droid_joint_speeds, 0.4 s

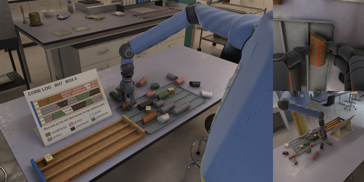R joints 91 50 -117 98 -64 -6 158, 753 -388 35, 5 -2 -100, 94 -35 5, 36, tips 0 -30 176, 15 28 177, -15 28 177. Torso joints 737. Base. Camera 102 650 857, 42 -75 -51, -87 -49 0

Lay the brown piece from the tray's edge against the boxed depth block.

[0.17, 0.06, 0.04, 0.13, -0.15, 0.08, -0.06, 0.86, 0.000, 0.000, 0.000, 0.000, 0.000, 0.000, 0.000, 0.000, 0.000, 0.005, 0.000, 0.000, 0.000]
